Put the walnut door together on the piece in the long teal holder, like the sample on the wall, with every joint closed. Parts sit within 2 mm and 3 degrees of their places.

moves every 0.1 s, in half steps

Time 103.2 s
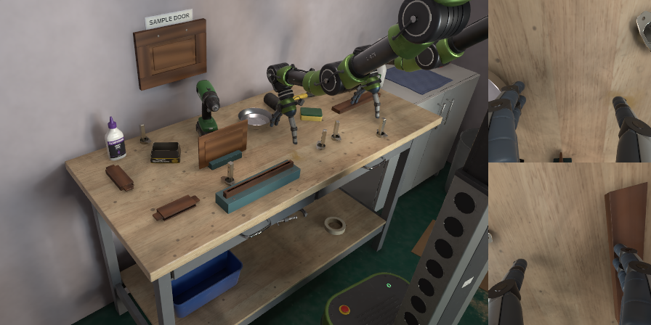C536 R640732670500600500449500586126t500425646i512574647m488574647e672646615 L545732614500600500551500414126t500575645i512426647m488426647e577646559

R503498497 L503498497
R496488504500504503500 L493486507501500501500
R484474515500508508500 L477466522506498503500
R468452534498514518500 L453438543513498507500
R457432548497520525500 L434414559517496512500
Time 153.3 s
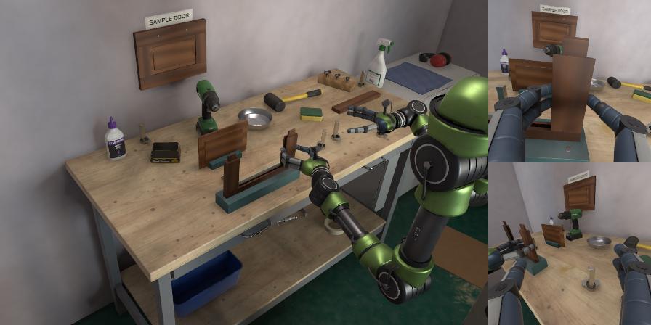C536 R600700586402510519519500598126t500425646i512574647m488574647e683715512 L544713553438500578578500562046t500532645i512469646m488469646e604717421

R500488497 L505498494t500502500i500497500m500496500
R500488497 L505498494t500504500i500495500m500494500
R500486497 L507498490t500507500i500493500m500494500
R502488499 L514498482i500495500
R502488499 L523498471t500504501
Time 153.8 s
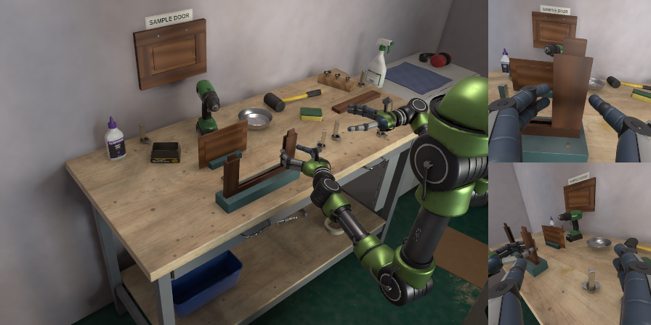C536 R600697586402510519519500598126t500425646i512574647m488574647e683714513 L545713551438500578578500562059t500539645i512462646m488462647e605717419

R500488497 L533498457
R500488497 L536492451502502499500
R500488497 L530470453504502492500
R500490497 L514442465509504481500
R500490497 L493404483513506466500
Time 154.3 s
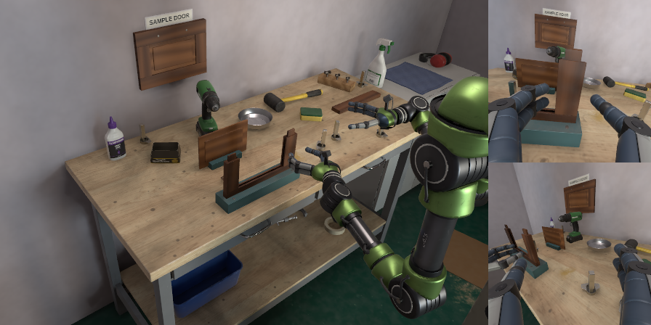C536 R601695586402510519519500598126t500425646i512574647m488574647e683714513 L551709543439501579579495561062t500540645i512462646m488461646e609717410

R499490498 L468382501512510455500
R500490500 L441378521506510446500
R500492500 L417398535495508442500
R502492499 L395434549482500441500
R500492497 L379466558471494442500
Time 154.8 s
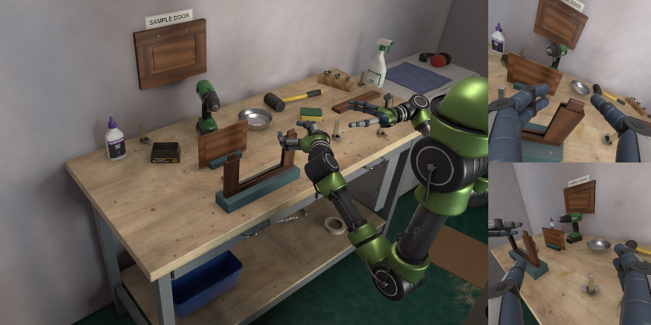C536 R600694586402510519519500598126t500425646i512574647m488574647e683714514 L539688548448522582574465557062t500540646i512462646m488461646e600717427

R500492497 L370492559459486441500
R500494497 L366502557454480437500
L365508553448470432500
R502496496 L368508543444462427500
L379504531444454427500
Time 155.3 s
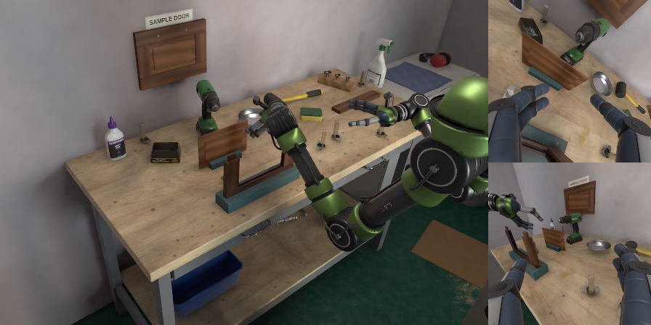C536 R600693586402510519519500598126t500425646i512574647m488574647e683714514 L510689560459569559545459580062t500540646i512462646m488461646e573704457

L390498518446446428500
L407494508450442435500
L418492500455440441500
L431490490459440451500
L439488485462440458500
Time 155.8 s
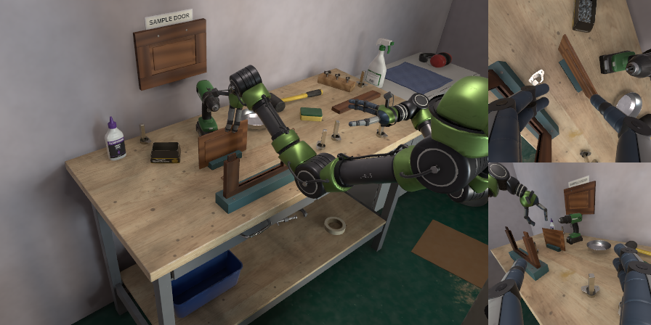C536 R600693586402510519519500598126t500425646i512574647m488574647e683714514 L490690561485598516492483598062t500540646i512462646m488461646e552678478

L451488484468446466500
R502498499 L463488483475454476500
L475492486484466485500
L485494489489478491500
L493496493
